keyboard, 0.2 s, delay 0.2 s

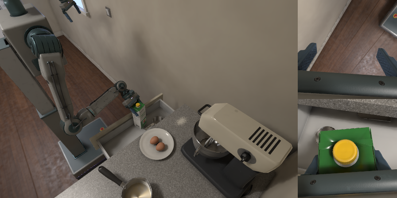R -97 875 699, 57 72 -39, -57 1 -82, 66. L -620 513 1409, 26 96 10, -37 19 -91, 110. Camera 1053, -3 74 68, 100 4 0

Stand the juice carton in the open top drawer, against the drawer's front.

R> z22
